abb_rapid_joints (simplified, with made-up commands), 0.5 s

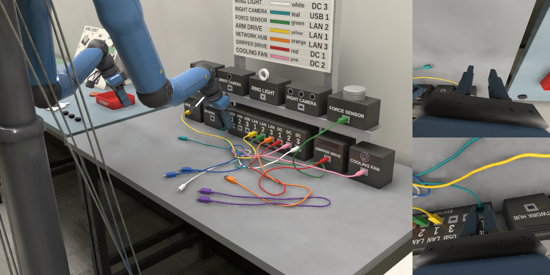R joints -26 20 71 -11 -68 27, 601 -11 55, 42 0 -91, 0 100 0, 15. L joints 29 -13 121 13 -93 -39, 391 328 116, 34 -8 -94, 23 97 0, 34. Torso joints 777. Base. Camera -462 -1209 654, 58 72 -38, 76 -64 -5
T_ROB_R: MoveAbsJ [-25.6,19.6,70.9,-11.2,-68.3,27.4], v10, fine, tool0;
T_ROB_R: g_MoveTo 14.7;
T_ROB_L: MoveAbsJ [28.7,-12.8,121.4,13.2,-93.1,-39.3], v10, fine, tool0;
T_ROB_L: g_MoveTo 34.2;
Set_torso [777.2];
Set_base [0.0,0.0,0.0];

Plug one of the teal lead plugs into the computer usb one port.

T_ROB_R: MoveAbsJ [-25.1,21.3,68.1,-11.2,-67.4,27.7], v30, fine, tool0;
T_ROB_R: g_MoveTo 0.0;
T_ROB_L: MoveAbsJ [28.5,-12.5,121.1,13.1,-93.1,-39.1], v10, fine, tool0;
Set_base [-0.1,0.0,0.0];
